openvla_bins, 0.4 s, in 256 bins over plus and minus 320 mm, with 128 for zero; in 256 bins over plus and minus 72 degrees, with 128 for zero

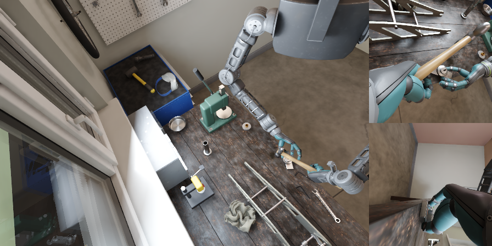R 580 189 1209, -3 100 -1, 90 3 -44, 49, tips 17 26 125, 27 73 130, 4 106 126, -13 107 121. L 649 204 1069, 33 -44 83, 56 -62 -55, 0, tips 9 -66 107, 15 -35 96, 6 -50 67, -10 -36 60. Base. Camera 1243, -20 -52 -83

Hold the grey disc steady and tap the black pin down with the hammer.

128 128 128 126 123 119 89 128 128 128 128 128 128 128 128 128 128 128 128 128 128 128 128 128 128 0 128 128 128 128 128 128 128 128 128 128 128 128 128 128 128
